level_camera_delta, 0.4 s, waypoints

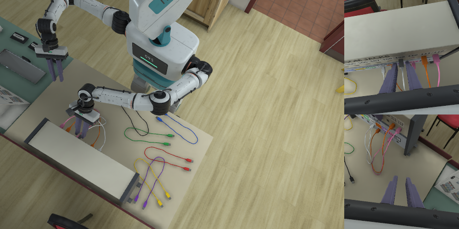R -435 1070 599, 0 87 -50, -100 0 0, 24. L -294 1110 327, -24 87 -43, -87 0 48, 24. Base. Camera 2099, 13 92 37, 99 -13 0

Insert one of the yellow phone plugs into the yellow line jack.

R500500500 L578470524501488500500 B500500500
